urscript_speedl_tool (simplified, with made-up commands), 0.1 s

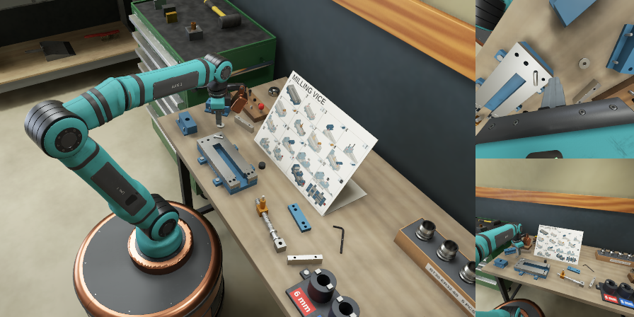R -61 930 1152, 1 100 -1, -2 1 100, 0. Camera 1842, 1 70 72, 100 -1 0

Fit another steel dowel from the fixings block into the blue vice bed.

speedl(in_tool([-0.100, 0.240, -0.013, 0.02, 0.01, -0.28]), a=5)
rq_move(255)
